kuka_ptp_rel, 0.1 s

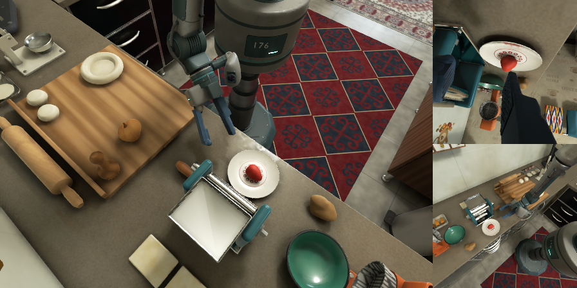R joints 40 48 123 -76 -50 13, 536 -186 101, 70 39 -60, -47 88 3, 60. Torso joints 317. Camera 864 -266 645, -47 7 -88, 10 100 3

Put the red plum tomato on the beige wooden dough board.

PTP_REL {A1 -1.33, A2 1.14, A3 -1.34, A4 -1.22, A5 -0.12, A6 0.32}
